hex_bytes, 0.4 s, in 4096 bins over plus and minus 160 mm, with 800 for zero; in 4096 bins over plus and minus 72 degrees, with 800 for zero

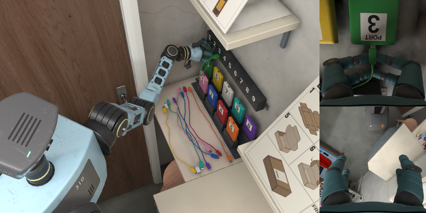R -129 675 121, 0 100 0, 49 0 87, 112, tips 19 -66 131, 19 66 131, -19 66 131, -19 -66 131. L 183 1006 1057, 91 26 33, -35 1 94, 6, tips 19 11 107, 19 -11 108, -19 -4 106, -19 5 106. Base. Camera 1240, -5 80 60, 100 6 0

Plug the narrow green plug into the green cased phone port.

8037EF80080080080000080080080080080080080080080080080080084180A81D800800800FFF800800800800800800800800800800800800800800800
